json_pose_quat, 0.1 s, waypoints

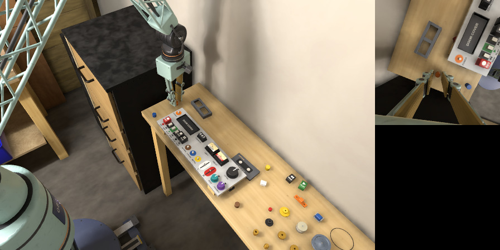R 762 164 37, 0 0 -100, -96 -28 0, 29. Base. Camera 331 -625 947, 33 54 -78, 84 -55 -2
{"arm": {"position": [0.762, 0.164, 0.037], "rotation": [0.002, 0.801, -0.598, -0.001], "gripper": 0.029}, "base": [0.000, 0.000, 0.000]}

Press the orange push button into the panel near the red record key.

{"arm": {"position": [0.762, 0.163, 0.025], "rotation": [0.002, 0.804, -0.595, 0.001]}}
